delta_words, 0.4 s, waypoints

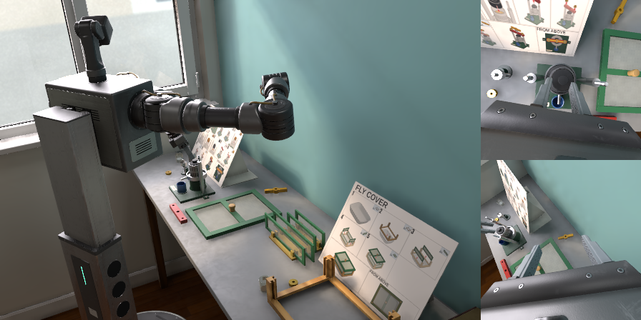R 84 639 1722, -1 75 66, 100 0 1, 79. L -283 828 1931, 39 91 13, 30 0 -95, 34. Base. Camera 1002, -3 41 91, 100 7 0

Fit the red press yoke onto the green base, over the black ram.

R left 101 down 97 away 53 tipnear 1 ccw 7 tipright 1 close 29 L left 97 down 10 away 95 tipaway 4 ccw 9 tipright 9
